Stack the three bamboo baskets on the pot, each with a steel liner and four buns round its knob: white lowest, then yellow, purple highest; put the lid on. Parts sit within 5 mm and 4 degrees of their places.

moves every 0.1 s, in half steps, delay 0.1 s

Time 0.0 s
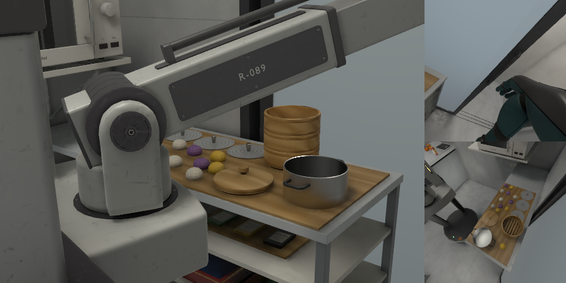C518 R629552498500600500580500560093t515490622i521603619m504605623r487605619l472601598e586509471

hold
B499503500
B495511500
R499500503 B490522500
B486531500
B483539499
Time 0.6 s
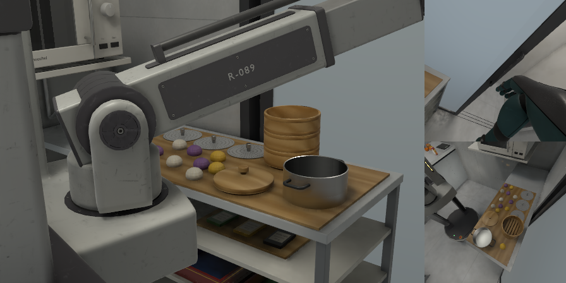C518 R623553501500600500580500560093t515490622i521603619m504605623r487605619l472601598e581509474

B481545499
B479547499
B479546500
B481544500
B483539499
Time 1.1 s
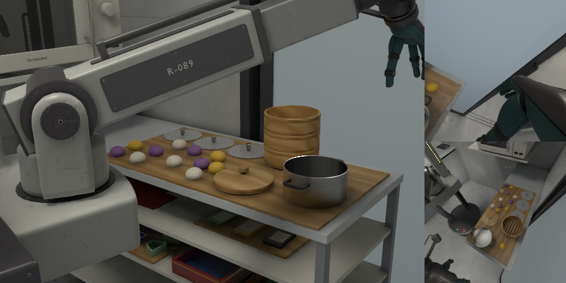C518 R599552514500600500580500560093t515490622i521603619m504605623r487605619l472601598e559509486

B486531499
B491521500
B496510500
hold
hold
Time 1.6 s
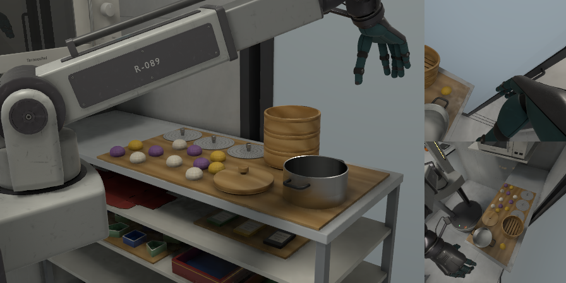C518 R587552521500600500580500560093t515490622i521603619m504605623r487605619l472601598e545509493

hold
hold
hold
hold
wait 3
R500502500e500500500
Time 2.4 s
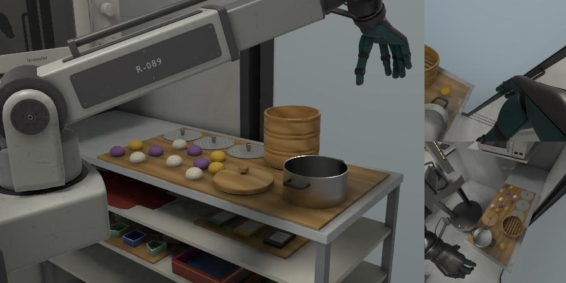C518 R588552520500600500580500560093t515490622i521603619m504605623r487605619l472601598e545509493

Re498498501
R503502501e499496498
Re500496500
Re500496500
Re499494498
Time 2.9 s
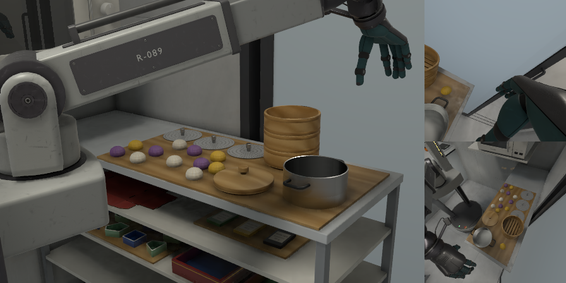C518 R588553520500600500580500560093t515490622i521603619m504605623r487605619l472601598e545508493

Re497494499
Re499494498
Re497494499
Re497494499
Re497494499
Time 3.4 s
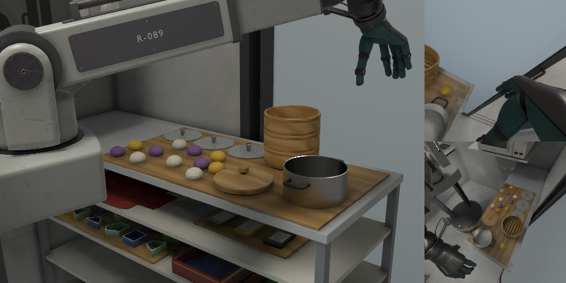C518 R588553520500600500580500560093t515490622i521603619m504605623r487605619l472601598e545507493

Re498494501
R500500500e500496500
hold
hold
hold
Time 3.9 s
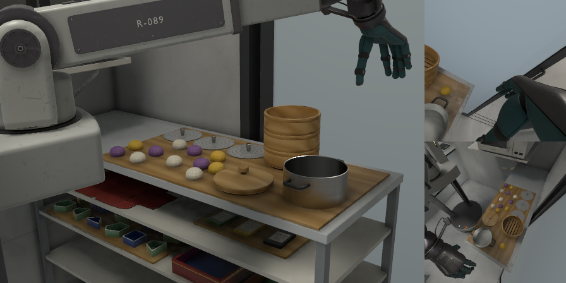C518 R588553520500600500580500560093t515490622i521603619m504605623r487605619l472601598e544505493

hold
hold
R490504516t500501500i500499501m500498500r500498500l500499501
R476512533500498500500t500505500i500496501m500495500r500495500l500497502
R463518553502496499500t500508500i500492502m500492500r500492500l500494503
R453522566502496499500t500511500i500490503m500490500r500490500l500493504
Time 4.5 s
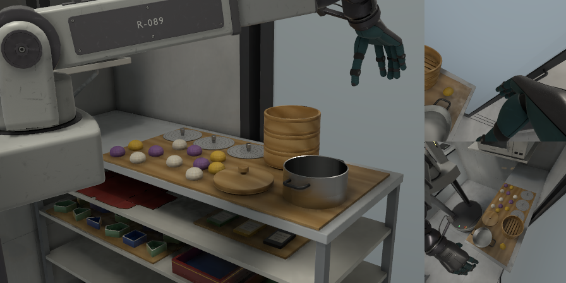C518 R585554524500600500580500560093t515492622i521602620m504603623r488603620l472600599e542507496

R444526574502494499500t500511500i500494502m500489500r500489500l501492504
R439528579501494497500t500511500i500494501m500489500r500489500l501493503
R439530579501494497500t500511500i500493501m500489500r500489500l501493503
R440528580504492498500t500509500i500491501m500489500r500489500l500492503
R440528580504492498500t500507500i500490501m500488500r500489500l500491503
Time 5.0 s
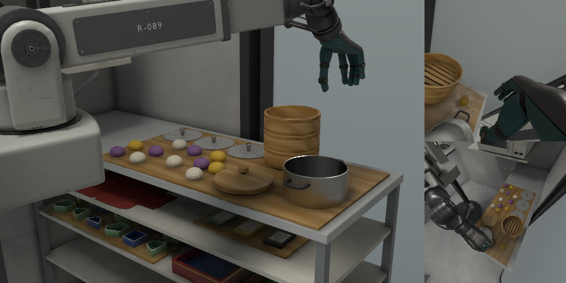C518 R570561544502600501576498564065t515508622i521590622m504587623r488587620l473589604e528513511

R439530579504492498500t500505500i500489500m500488500r500489500l500490502
R440530580504492498500t500505500i500489500m500488500r500489500l500489502
R440528580504494498500t500506500i500491500m500495500r500494500l500490501
R439528579502494499500t500507500i500495500m500496500r500496500
R441528578502494499500t500507500i500494500
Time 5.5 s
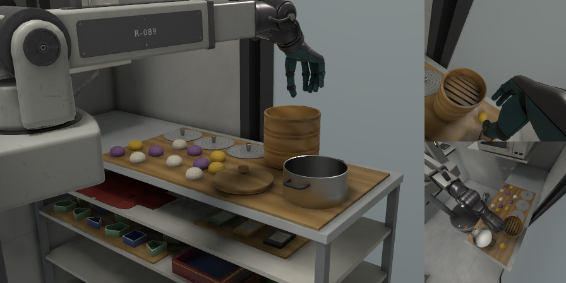C518 R553569566504600504572494569039t515518622i521574623m504570623r488571620l472574608e514521527

R447528571503494501500t500504500i500497500
R455526560503496501500t500506498i500492499m500497499
R473528537t500501500i500498500m500499500
R490530516t500502500i500499500
R499518503t501509498i500497499m500498499
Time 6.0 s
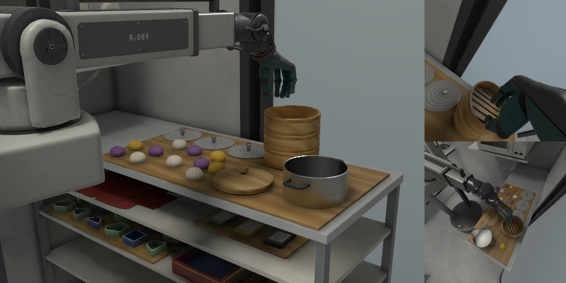C518 R539577584505600505569494572025t515526621i521566623m504567623r488569620l472571608e504527540

Rt500502500i500501500m500501500
R502500499
hold
hold
hold
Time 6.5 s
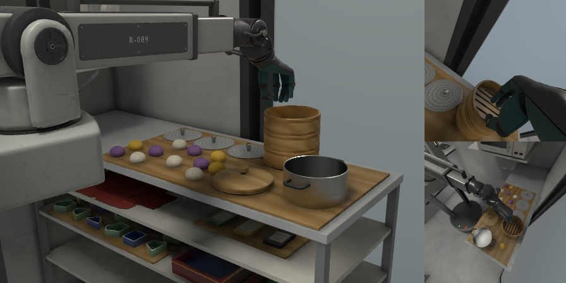C518 R539579584504600505569493572025t515528622i521568623m504568623r488569620l472571608e504529541

hold
R504500498
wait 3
R492518493
R486538489
R490556492
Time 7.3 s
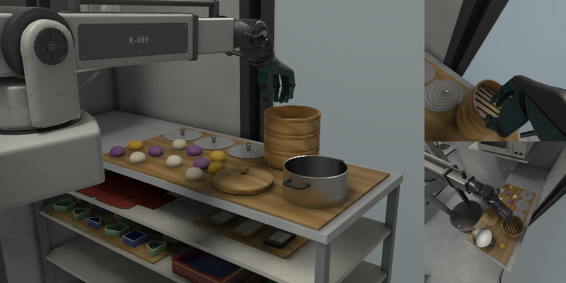C518 R539581584504600505569493572025t515528622i521568623m504568623r488569620l472571608e503531540

R498564496
R502556499
R502542499
R502522499
hold
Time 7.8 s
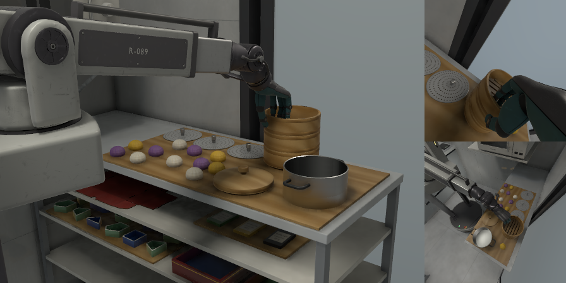C518 R537595583504600505569493572025t515528622i521568623m504568623r488569620l472571608e502543539

hold
Rt500503500i500497500m500497500r500495500l500495500
Rt500504500i500495500m500495500r500494500l500494500
Rt500504500m500495500r500494500
Rt500504500i500495499m500495500r500494500l500495500
Rt500504500i500495499m500495500r500494500l500496500
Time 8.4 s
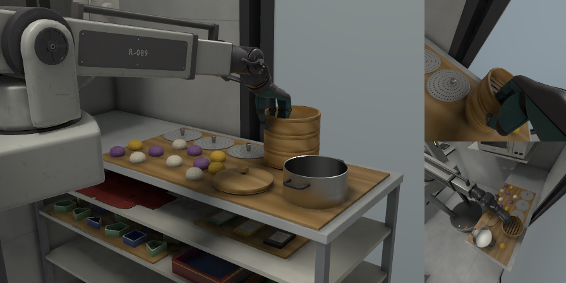C518 R537596583504600505569493572018t515531622i521564623m504564623r488564620l472565608e502543539

Rt500504500m500495500r500494500l500496500
Rt499504500i500499500m500495500r500494500l500496500
Rt499504500m500495500r500494500l500496500
Rt500504500i500499500m500495500l500496500
Rt500504500i500497499m500495500l500495499
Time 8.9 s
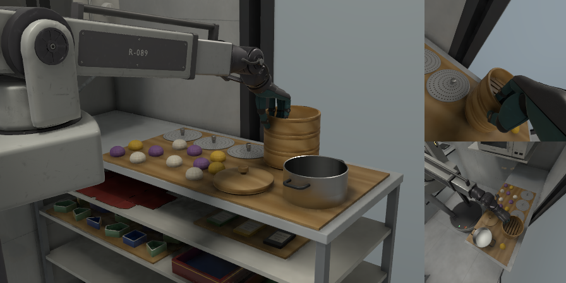C518 R537596583504600505569493572007t515536622i521560622m504556623r488555620l472559608e502543540

Rt500499500i500495499
Rt501507497i500497499m500498499r500499499l500497499
Rt503521490i499491497m500496497l501504501
Rt505534481i499485494m501493495
R502494499t505534480i499482493m501491495l501503500
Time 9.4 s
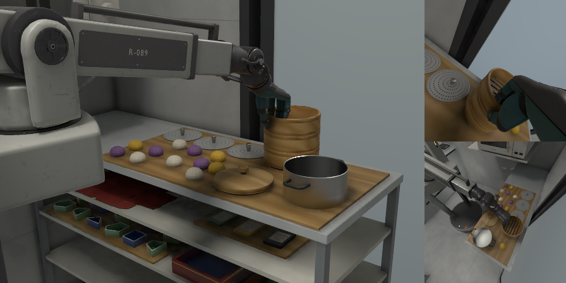C518 R537596583504600505569493572002t516538622i521558622m504553623r488552619l472555607e502543539

R502484499t504531482i499481493m501490495r501494498l500499500
R502474499t503530482m500489494r501493497
R502464499l500501500
R502464499i500480493l500499500
R502468499
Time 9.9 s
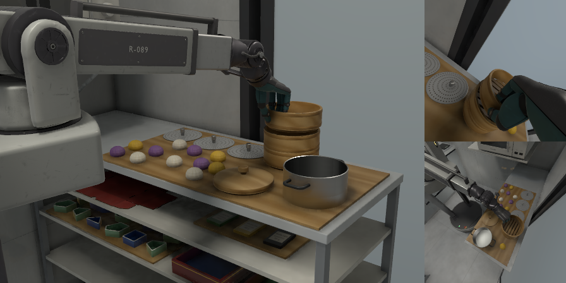C518 R537591583504600505569494572000t517541621i519558622m503553622r488551619l473558608e502539539

R502478499t502530482m502491495r501497499
hold
Rt501530482r500499499l500498500
hold
hold
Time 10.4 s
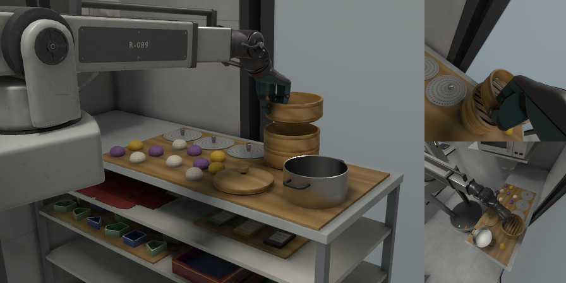C518 R537586583504600505569494572000t517541621i517557621m505552622r488550618l473556607e502535539

R506498480501496497500
R510498456501492497500t500530482l500498500
R514500430500488500500
R518500415500484500500
R521500402499478498500
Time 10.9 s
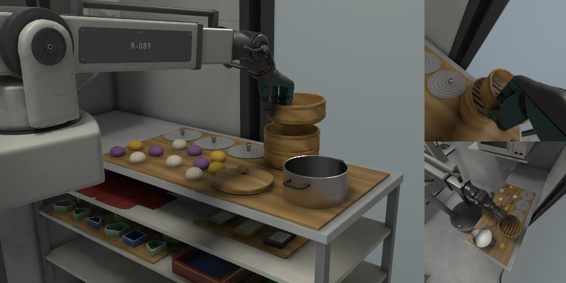C518 R539586574505600505565493576000t517541621i517557621m505552622r487551618l473554607e503535531

R520500396499476498500t499530482i503481492l500498500
R522500395500474500500
R522500395499472498500
R522500395499472498500t497530482i498483494l499499500
R522500395497474499500i497484494m500491496
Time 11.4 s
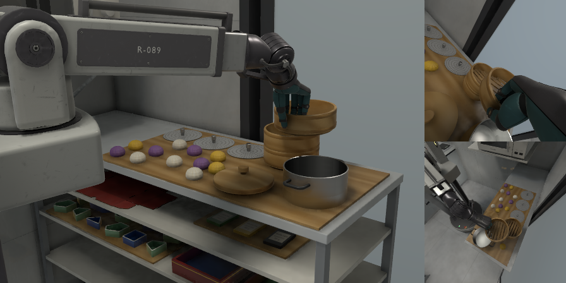C518 R544586546505600507545492589000t519540621i523557622m505552622r487551618l473553607e511535504

R522502395497478499500
R522504400500480500500t496530483i501481493
R518520415498486501500
R516536433498494501500t496530482i499483493l501500500
R509540463498498501500t496534480i494492497m500494497
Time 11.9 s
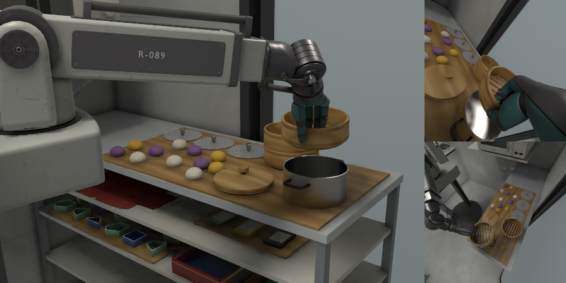C518 R549588519504600508527492596000t517538622i526555621m505551622r487551618l473554607e519536481

R505536487
R504522498i497486495m500493496l500497499
Rt498530483i499480493m501491495r501497499
hold
Rt498530482i498481493l501502500
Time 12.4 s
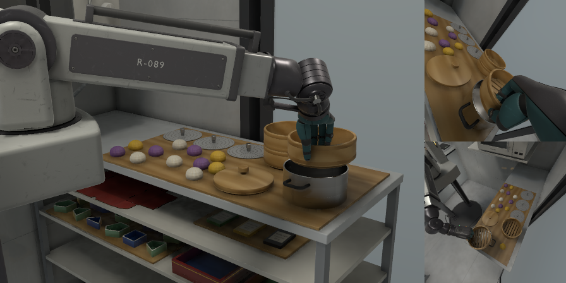C518 R550595514504600507526492596000t515541621i522558622m504553622r487551618l473554607e521542477

Rt498532481i496487495m500492496l500502500
hold
R501500502i500484494l500501500
hold
R501500502
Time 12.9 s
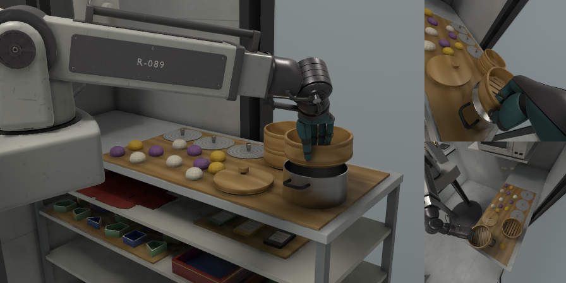C518 R550595514504600507526493596000t514540621i520556621m504553622r488553619l473558607e521542477

hold
Rt501531482r501495498l499500500
hold
R498506501
R496518502500500504500
R497524503501500506500
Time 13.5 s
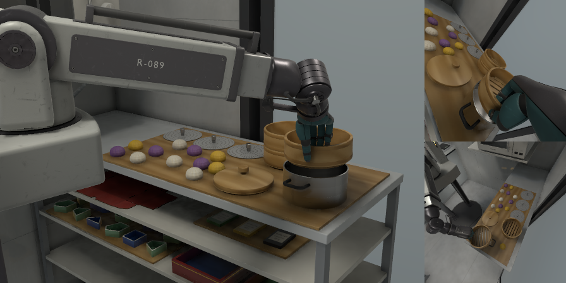C518 R549596514503600507526493596000t513540621i519557621m504553622r488553619l473558607e521543477

R499524503
R498520501t502531482l499500500
R500518500
R501514502
hold
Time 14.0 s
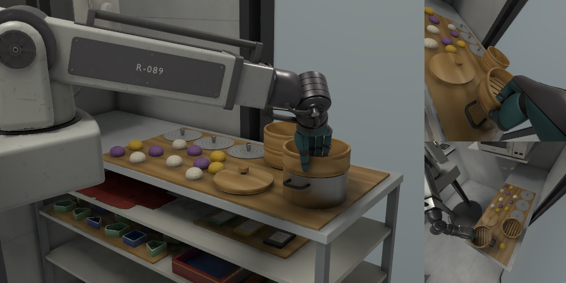C518 R549602514501600507526493596000t513540621i519557621m504553622r488553619l472558607e521547478

Rt503531482i501483493l501502500
hold
hold
R502502499t501516493i503490497m500496498r500498499
R502504499t500499500i501500500m501500500r500501500l499499500
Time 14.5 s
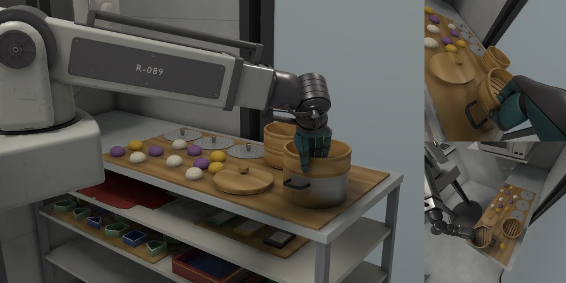C518 R549602515501600507526493596000t513540621i517556621m504553622r488553619l473560607e521548478

R503502501i501501500m500501500
Rt499499500r500501500l499500500
Rt499500500i500501501m500501500r500501500l500501500
R500502500t499499500m500501500r500502500l500502500
R500502500t500495500i499505501m500505500r500505500l500505500
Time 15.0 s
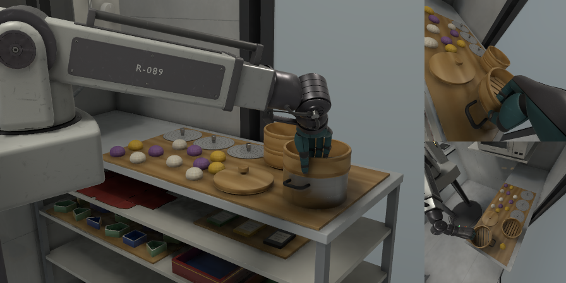C518 R549603515501600507526493596004t513538622i518559622m504555623r488554619l472560607e521548478

Rt501490500i500510501m500508500r500510500l500509501
Ri502511501m500511500r500507500
Ri503507500r500508500l500507500
Rt501498500i503502500
Ri502499499l500502500
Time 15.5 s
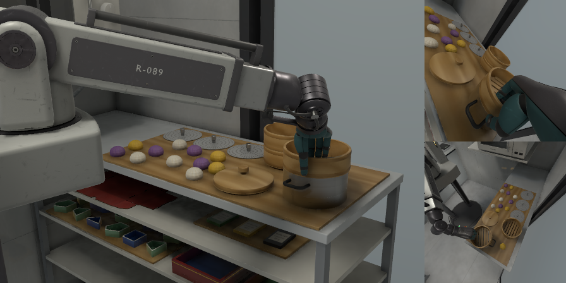C518 R549603515501600507526493596025t514528622i520570623m504566623r488565619l472570608e521548478

R503496501i501498500l500499500
R503480501i500497500l500498500
R500464500i500498500l500499500
R500450500l500499500
R502448499
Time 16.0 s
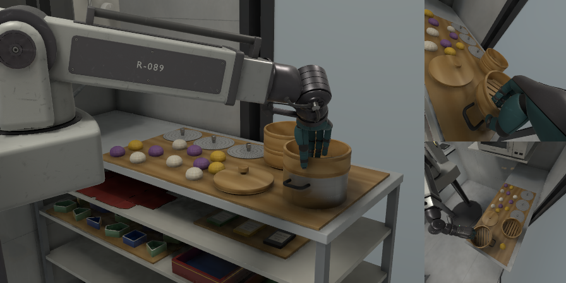C518 R548597515501600507526493596024t515528622i521567623m504567623r488567619l472570608e521545478

R503456501
R503470501
hold
hold
hold
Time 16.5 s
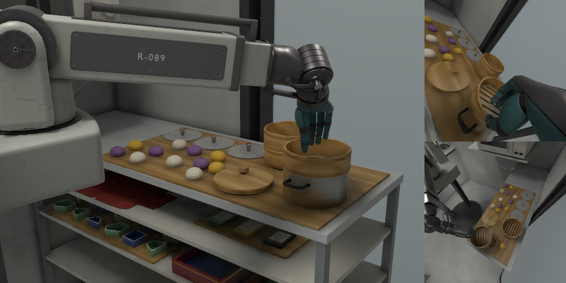C518 R549589515501600507527493596024t515528622i521567623m504567623r488567619l472570608e521537477

Rt500498500i500503500m500501500
Rt500489503i501514501m500508502r500494498l500499500
Rt500476502i502526499m501521502r501481489l503486496
Rt500469501i502531497m502530501r502469472l508470484
Rt501475498i502524495m502529498r503472467l509467470
Rt500483498m502519498r502486474l506480469
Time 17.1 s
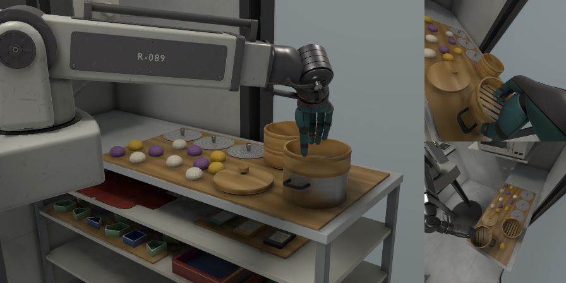C518 R549589515501600507527493596066t515507624i523591623m505586625r489548608l475555604e521537477

Rt500492498r501497486l503492481
Rr500499494l502498492
R501498502t500499499i500499500r500498495l502498494
R499488507t500504500i500496502m500496500
R499474516t500507500i500493502m500493500
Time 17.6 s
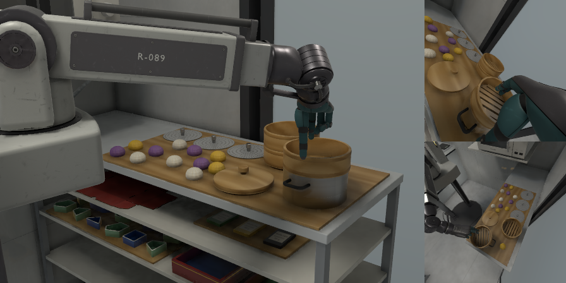C518 R549589515501600507527493596093t515491622i524604619m507605623r491533580l481533574e521537478

R492478541498504501500t500510500i500491503m500490500l501500499
R486494570498506501500t500511500i500491502m500489500
R480504591498508501500t500511500i500492502m500489500
R478510600498508501500t500511500i500492501m500489500
R477512603500508500500t500510500i500491501m500489500
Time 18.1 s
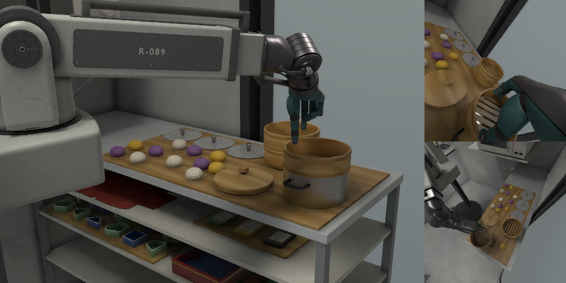C518 R545585529501600505530495595073t515504622i524592622m506591623r491532578l481532570e517534490

R479512602500510500500t500507500i500489500m500489500
R478512600501510502500t500506500i500489500m500489500
R476512601501510502500t500505500i500490500m500489500
R476512601500512500500t500505500i500490500m500494500
R479512602498512501500t500506500i500495500m500494500
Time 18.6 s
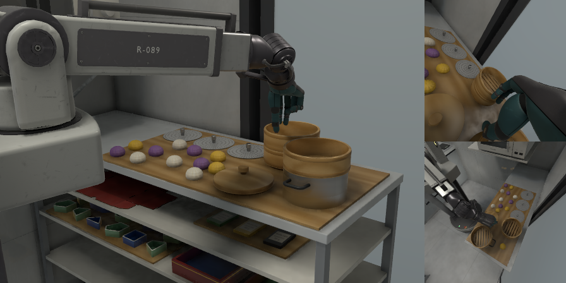C518 R539588557500600504539496592044t515516622i524576623m506574623r491532578l481532570e511536514

R479512602498512501500t500507500i500495500
R478510600500512500500t500508500i500497500
R478510600500510500500t500503499i500495500m500496499
R478512600500510500500t499500500i500499500m500499500
R478512600500510500500t500502500
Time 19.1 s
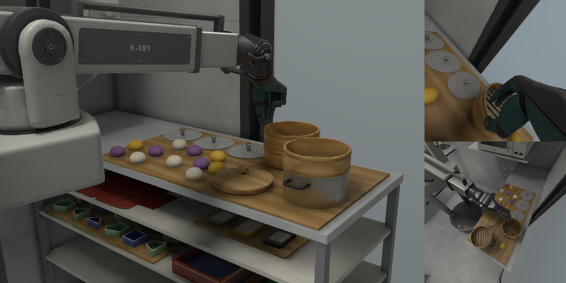C518 R533591585500600502549498587028t515525622i524568623m506568623r491532578l481532570e505538540

R478510600500510500500
R479520598498510501500m500501500
R480534591498508501500t500501500
R486550570500508500500
R491562544
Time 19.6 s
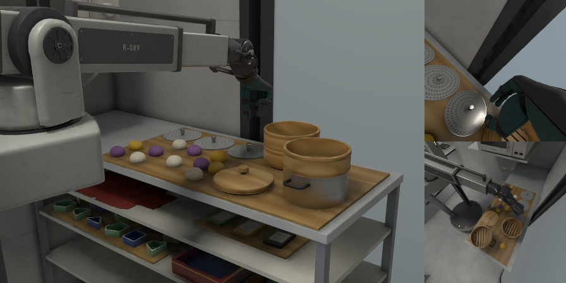C518 R526597612500600500557500582026t515527622i524568623m506568623r491532578l481532570e500543567

R496558520501504502500
R501544506
R502526499502502499500
hold
R501500497500500500500
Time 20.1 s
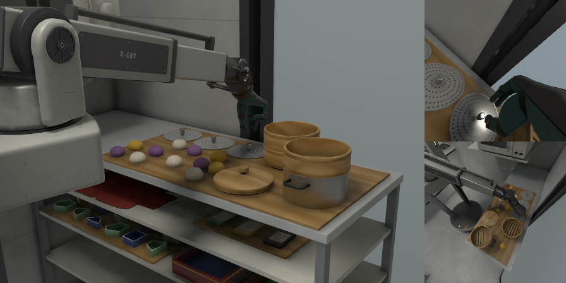C518 R525610619500600500560500580026t515527622i524568623m506568623r491532578l481532570e498554573

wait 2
R502500499
R502504499
R501518497
R503532497
R503542497
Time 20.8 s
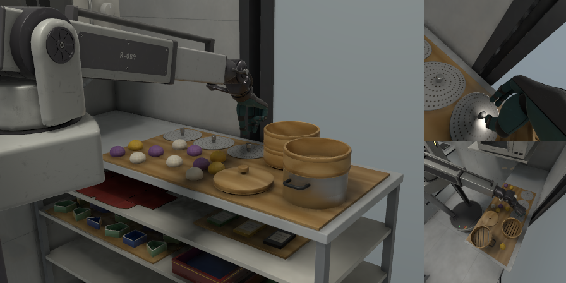C518 R525612618500600500560500580026t515527622i524568623m506568623r491532578l481532570e498556573

R501544497
R502538499
R502526499
hold
R502502499
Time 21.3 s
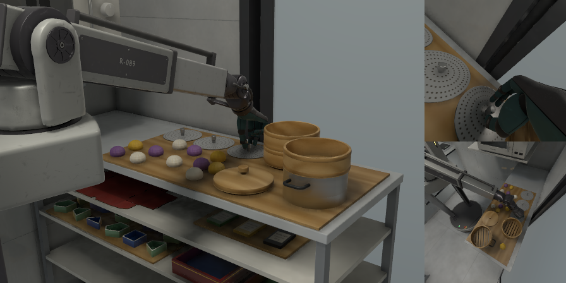C518 R525622618500600500560500580026t515527622i524568623m506568623r491532578l481532570e499565573

Rt500501500i500498500m500499500
Rt500504500i500495500m500495500
Rt500505500i500494500m500494500
Rt500505500i500494499m500494500
Rt500505500i500494499m500494500
